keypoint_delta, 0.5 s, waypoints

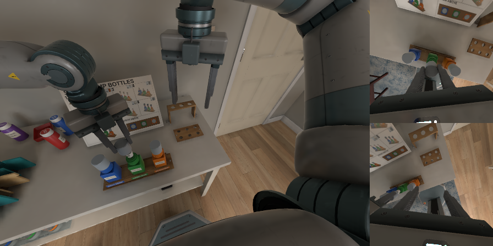R 19 224 293, 0 100 0, 98 0 -19, 84. L -211 356 226, 0 100 0, 73 0 68, 42. Base. Camera 1383, 0 74 67, 100 -1 0

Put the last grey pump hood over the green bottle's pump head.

R500500500500501499500500501 L503523500496500499502501505 B500501500
